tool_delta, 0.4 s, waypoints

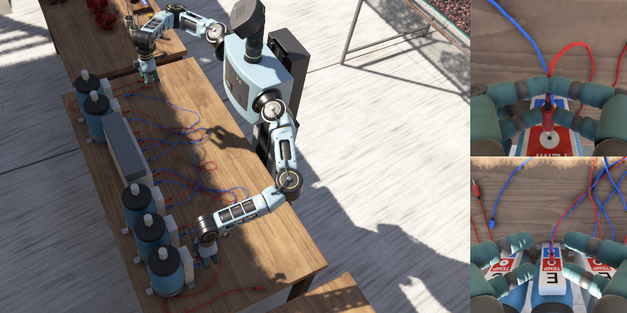R -302 1384 1427, 0 100 0, 45 0 -89, 26, tips 19 -21 109, 19 21 109, -19 21 109, -19 -21 109. L -34 1539 693, -3 100 -1, 45 0 -89, 0, tips 19 5 107, 19 -5 107, -19 -12 107, -19 11 107. Base. Camera 1626, 4 80 60, 100 -5 0

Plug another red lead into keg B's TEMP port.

R501500500500500500501t500500500i500501500m500500500r500500500 L480500500500500500500t500488489i500518483m500519483r500482483 B500500500
